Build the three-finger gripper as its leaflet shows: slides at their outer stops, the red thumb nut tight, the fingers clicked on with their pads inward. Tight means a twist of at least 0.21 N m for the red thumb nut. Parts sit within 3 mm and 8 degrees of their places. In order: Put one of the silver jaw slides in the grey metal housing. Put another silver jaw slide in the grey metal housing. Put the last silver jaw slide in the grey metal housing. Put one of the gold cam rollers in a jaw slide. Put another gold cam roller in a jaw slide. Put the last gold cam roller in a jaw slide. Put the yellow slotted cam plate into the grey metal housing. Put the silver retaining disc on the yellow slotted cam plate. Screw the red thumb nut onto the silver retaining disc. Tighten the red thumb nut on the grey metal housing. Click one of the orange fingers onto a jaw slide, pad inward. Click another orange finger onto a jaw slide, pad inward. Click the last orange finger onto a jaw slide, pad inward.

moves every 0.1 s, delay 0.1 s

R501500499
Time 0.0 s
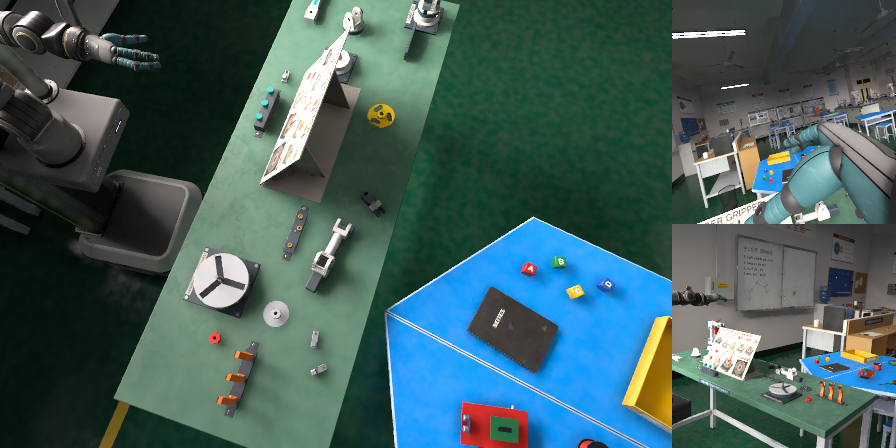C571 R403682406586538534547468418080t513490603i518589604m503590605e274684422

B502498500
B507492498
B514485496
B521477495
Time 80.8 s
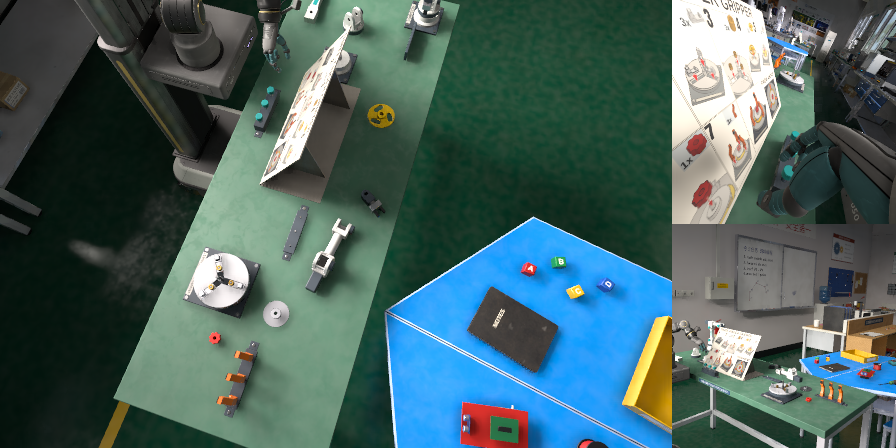C571 R460771472535592481453500411026t513513604i513566605m505537562e400751557

B502553500
B502547501
B502541501
B501535500
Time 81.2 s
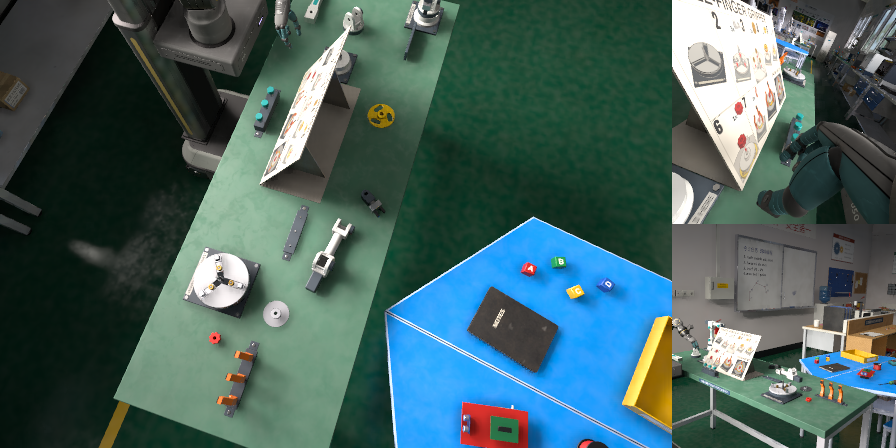C571 R468771493535592481454500411026t513513604i513566605m505537562e407751578

B501528500
R500500499 B501522500
B501515500
B500509500
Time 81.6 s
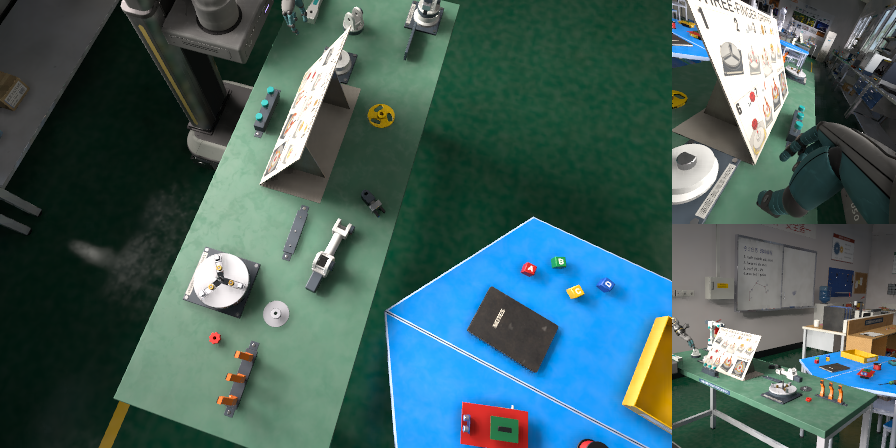C571 R472771504536592481454500411026t513513604i513566605m505537562e411751590

hold
hold
hold
hold
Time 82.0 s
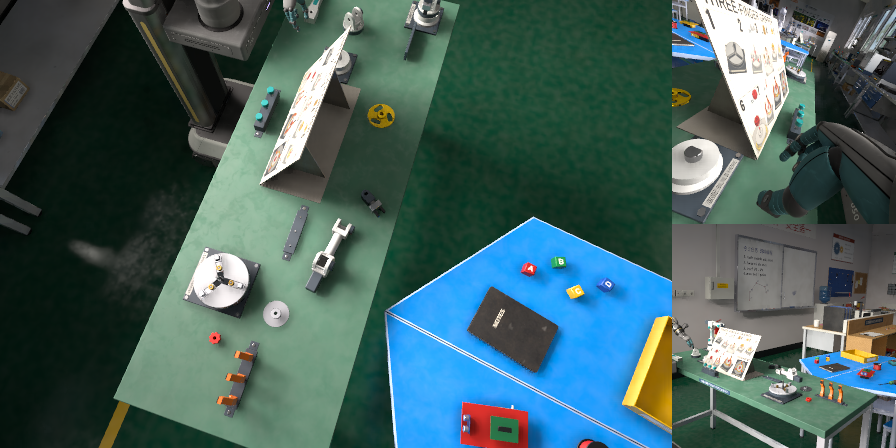C571 R473771506536592481454500411026t513513604i513566605m505537562e412751592

hold
R514500494500501500500
R529500489
R546500483501501500500
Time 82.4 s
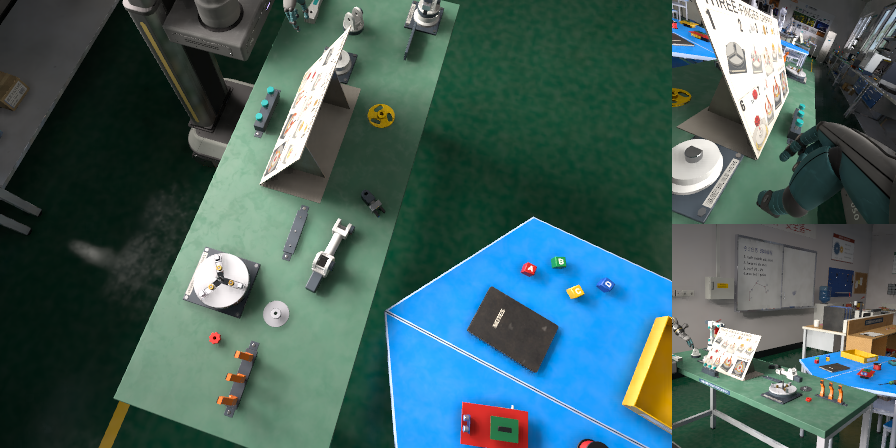C571 R473771506536592481453500412026t513513604i513566605m505537562e413751592

R555500481
R560500479e557491479
R562500478500500500500e554495475
R561502475e553495470
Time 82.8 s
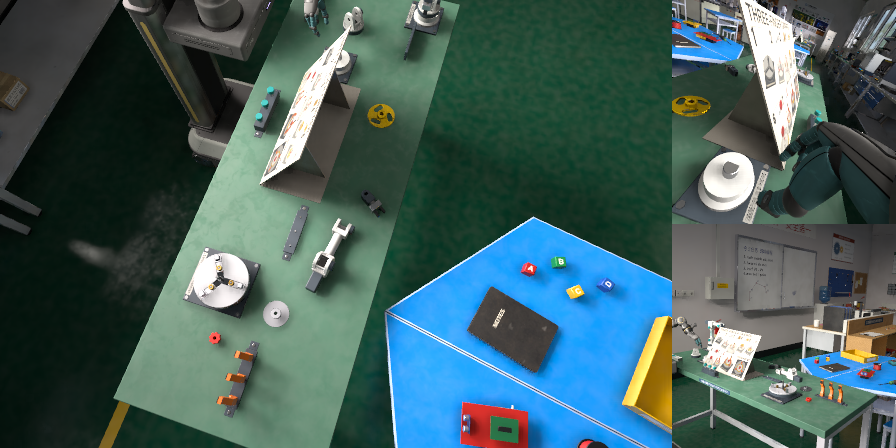C571 R491771501535592481452500412026t513513604i513566605m505537562e431747587

R559503472e549493467
R556506467e546495463
R552507462e543497459
R546511456e540501455
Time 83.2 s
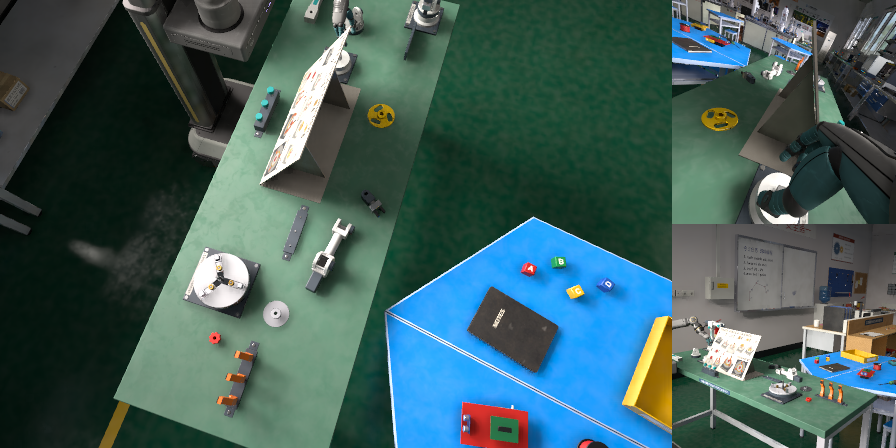C571 R511772491534592481452499412026t513513604i513566605m505537562e449745576

R540515451
R533518447
R527520444
R521522442
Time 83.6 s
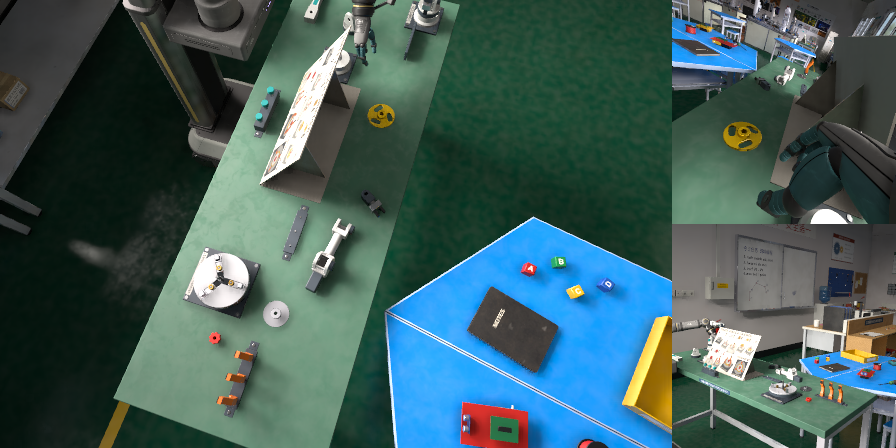C571 R526777476534592481452500412026t513513604i513566605m505537562e462745559

R517523442
R513525443
R511526446
R506524455e505513457
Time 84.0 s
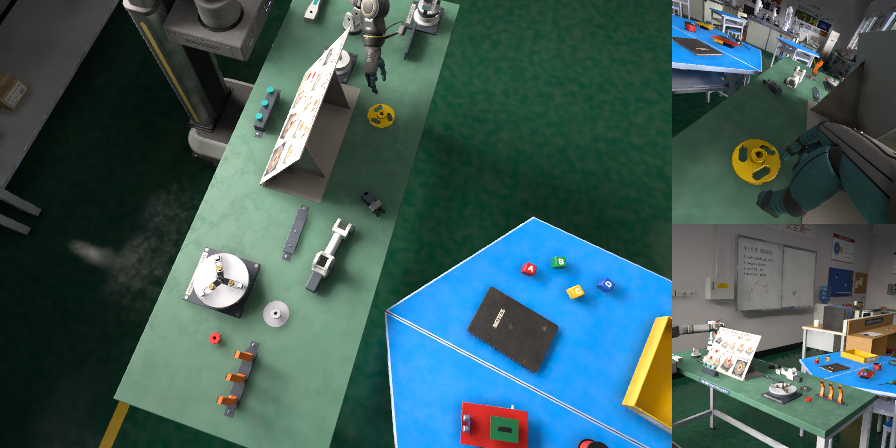C571 R533785456534592481452500412026t513513604i513566605m505537562e469746541

R502521466e503511467
R500513480
hold
R500502498
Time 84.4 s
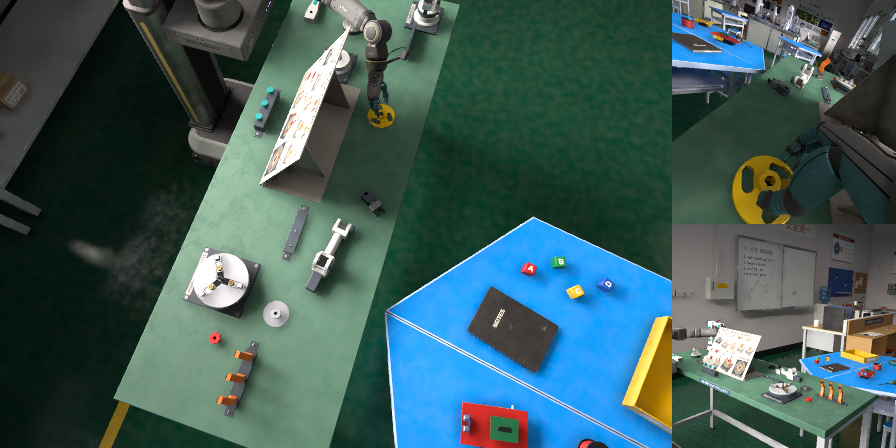C571 R534792443534592481452500412026t513513604i513566605m505537562e470750528

hold
R499500500
hold
hold
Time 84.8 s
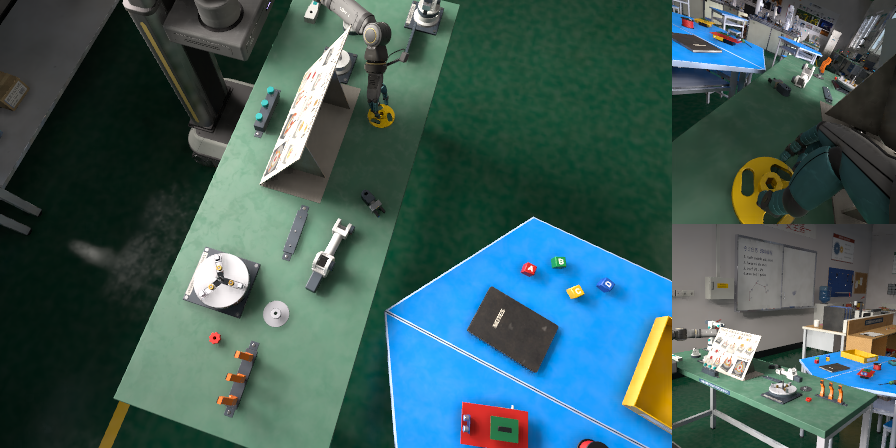C571 R535793442535592481452500412026t513513604i513566605m505537562e470750528

R500508499t500503500i500498500
R500515499t500505500i500495500
R499518499
R499513500t500504500i500495500
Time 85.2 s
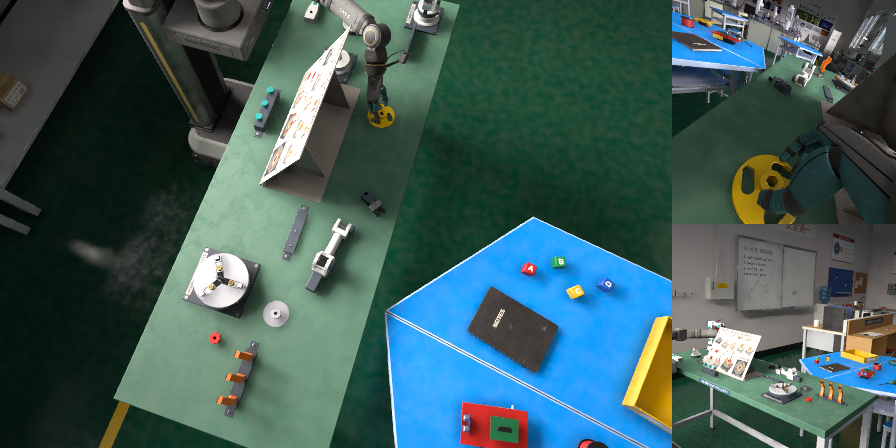C571 R534795442535592481452500412023t513514604i513564605m505537562e470751528

R499507500t500504500i500496500
Ri500496500
Rt500503500i500496500
Rt500503500i500496500
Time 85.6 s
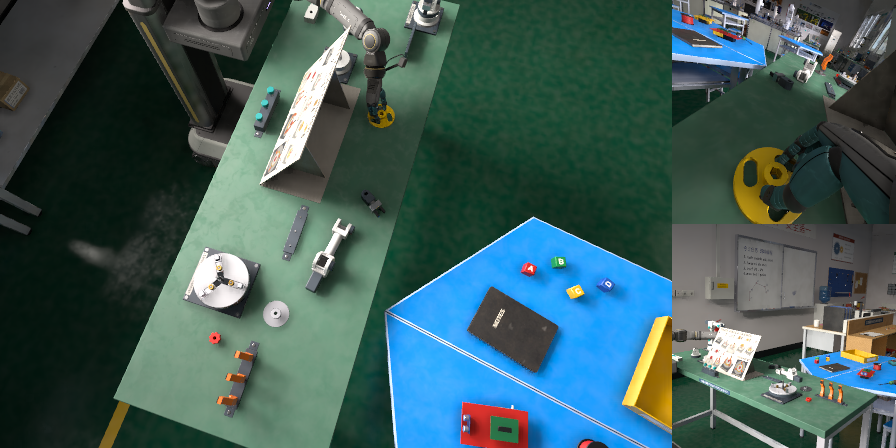C571 R534798442535592481452500412017t513518604i513559605m505537562e470752528

Rt500504500i500501500
hold
R500498499t500501500i500496499
R500494500t500504499i501491498m500500499
R501484505t500506499i501489498m500500497
R500474513t500505499i500494499
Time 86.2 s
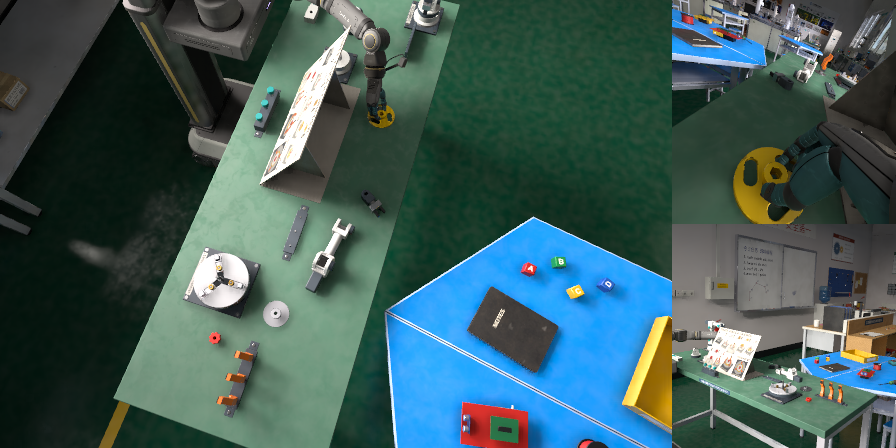C571 R534798442535592481452500412014t513520604i513558605m505537562e470752528

R498467526t500504499i500497499m500500497
R493465538m500500497e496490540
R490468547
R487472552i500496499
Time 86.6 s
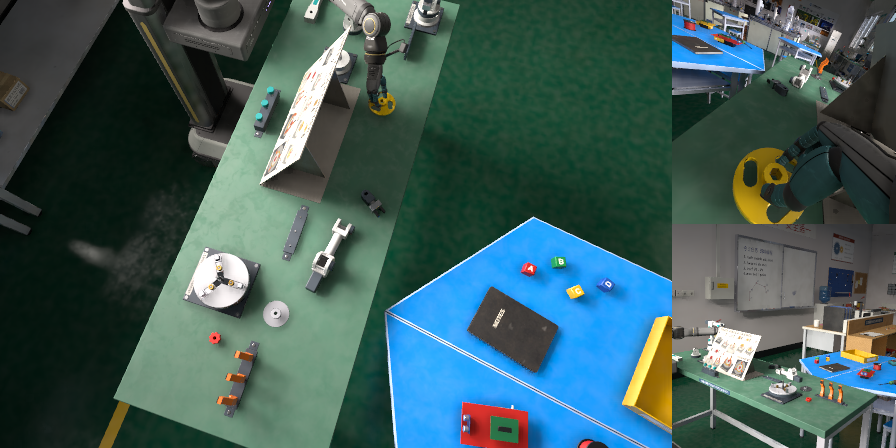C571 R534788450535592481453500412014t513520604i513557605m505537558e470748536

R485476554t500505499i500495499
R483478554t500506499i501494499m500500499
R479480553t500507499i501493499m500501498
R474482551t500508499i501492499m500500498e474499545
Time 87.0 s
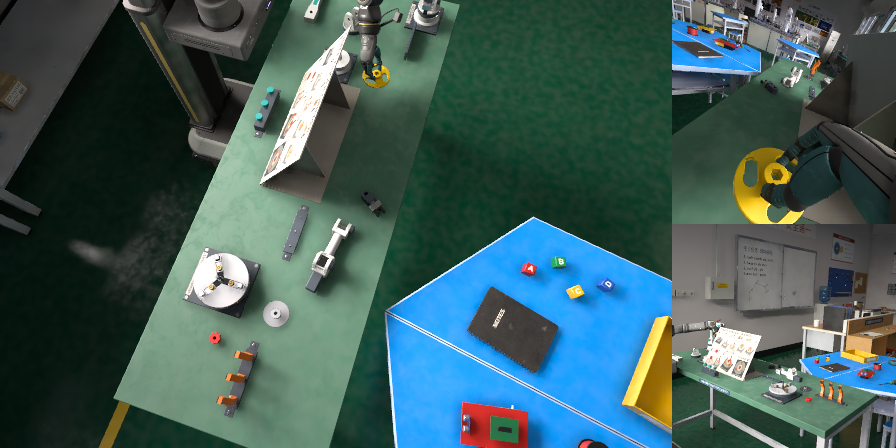C571 R529779468536592481453500412014t513520604i513557605m505537557e465745554

R468484548m500500498
R462487544m500500498
R456490539t501508498
R451493534e460504537
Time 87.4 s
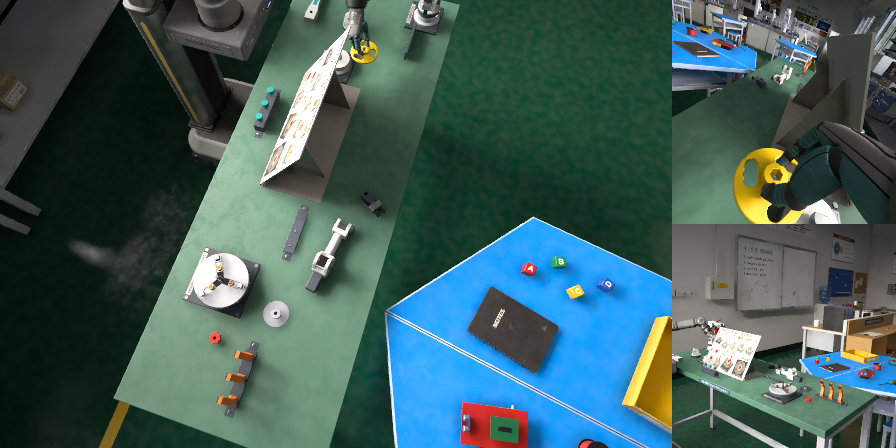C571 R519773486536592481453500412013t513520605i513557605m505537554e454745570

R448495529
R445497525
R444498522
R443499520e451510523
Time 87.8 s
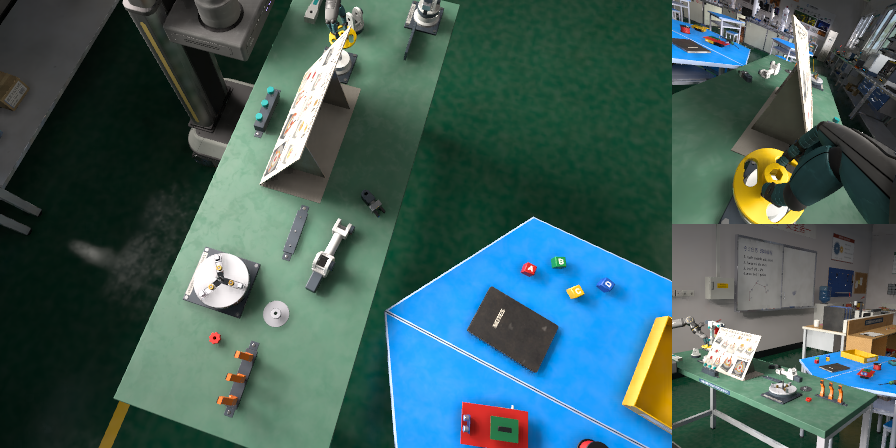C571 R501771497536592481453500412013t513521604i513557605m505537553e439746583

R444500518
R447500517
R456500514
R467500510
